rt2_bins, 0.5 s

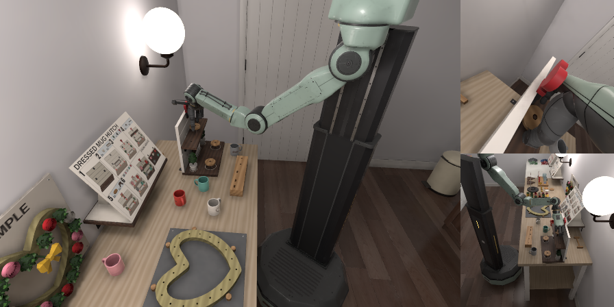R 137 -721 234, 4 -4 -100, -75 -66 0, 77, tips 20 7 149, 31 103 150, 8 103 150, -13 48 79. Base. Camera 913 240 896, -61 -54 -58, -66 75 -1

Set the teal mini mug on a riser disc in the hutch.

0 128 128 142 128 128 128 80 128 129 128 128 128 128 128 128 128 128 128 128 128 128 128
